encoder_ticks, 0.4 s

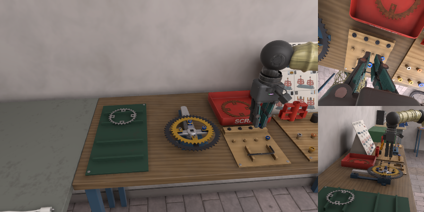R joints 134 54 60 116 115 86 -115, 628 -252 97, 0 0 -100, -18 -98 0, 14. Torso joints 431. Camera 119 229 558, 81 -20 -55, -25 -97 -2
3568,2663,2733,3368,3353,3028,742,14,431

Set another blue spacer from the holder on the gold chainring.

3551,2549,2764,3346,3394,2988,815,0,431
